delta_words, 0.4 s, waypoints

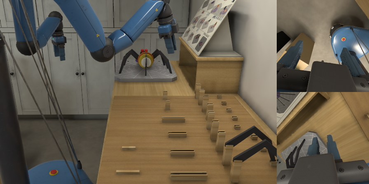R 151 278 1173, 27 96 13, -41 24 -88, 22. L -465 414 1548, 0 100 1, 54 1 -84, 94. Base. Camera 470, 0 38 92, 100 -1 0

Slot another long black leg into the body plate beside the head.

R right 33 down 6 near 145 tipnear 8 ccw 6 tipright 3 L right 0 tipaway 0 B500500500
